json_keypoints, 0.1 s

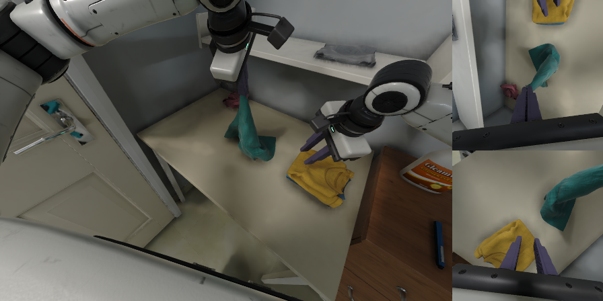R 492 -149 931, 28 8 -96, 90 31 30, 31. L 552 74 1082, 56 -8 -83, -82 12 -56, 1. Base. Head 14 49. Camera 146 19 1286, 64 16 -75, 25 -97 0
{"right": {"points": [458.4, -159.4, 1045.5, 469.3, -157.3, 923.3, 515.4, -141.3, 938.3]}, "left": {"points": [484.9, 84.0, 1181.0, 543.2, 75.4, 1076.0, 560.6, 72.8, 1088.0]}, "base": [0.0, 0.0, 0.000], "head": [0.251, 0.851]}

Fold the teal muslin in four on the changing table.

{"right": {"points": [458.0, -159.6, 1044.6, 469.0, -157.7, 922.5, 515.0, -141.7, 937.5]}, "left": {"points": [487.1, 99.6, 1207.1, 552.6, 87.9, 1106.8, 568.0, 85.0, 1119.2]}, "base": [0.0, -0.1, 0.000], "head": [0.250, 0.849]}
